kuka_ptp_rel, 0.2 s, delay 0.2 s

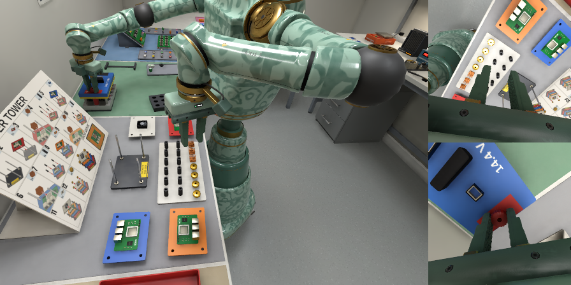R joints 71 22 -76 58 -142 102 130, 569 -193 966, -1 0 -100, -80 60 0, 22. L joints 40 95 -36 133 127 -106 -6, 292 392 1125, 0 -1 -100, 98 19 0, 28. Torso joints 440. Base. Camera 407 806 1488, -29 -70 -65, -95 31 9

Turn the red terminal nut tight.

R: PTP_REL {A1 -0.20, A2 -0.02, A3 0.61, A4 -0.37, A5 -0.06, A6 0.33, A7 2.72}
R: GRIP(16.6)
L: PTP_REL {A1 0.00, A2 -0.07, A3 0.05, A4 0.02, A5 0.04, A6 -0.11, A7 0.12}
